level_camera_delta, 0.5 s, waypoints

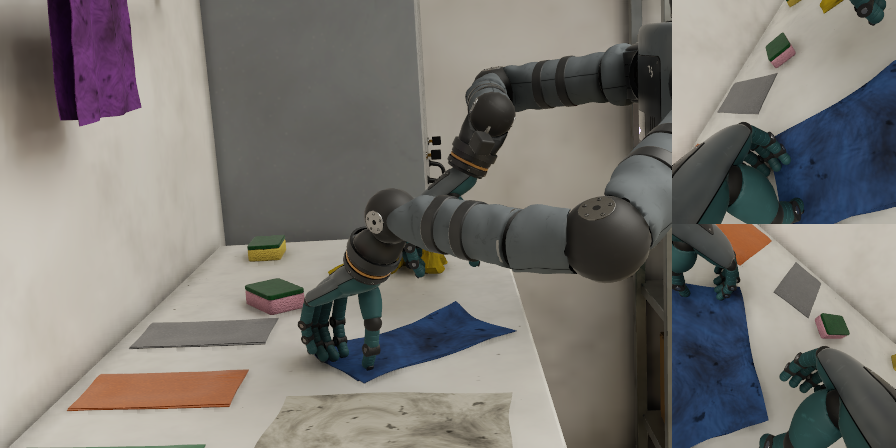R 134 317 1258, 14 99 -3, -98 14 17, 64, tips 15 7 124, 21 86 126, 4 86 125, -13 87 122, -28 89 109. L -8 384 1089, -2 100 1, 63 2 -78, 40, tips 15 -19 124, 21 -75 126, 4 -74 125, -13 -75 121, -28 -77 109. Camera 401, -2 19 98, 100 8 0

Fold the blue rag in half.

R500500500500500500500t500500500i500500500m500500500r500500500l500499500 L499503502500500500476t502477494i500513497m500506498r500506500l500506500
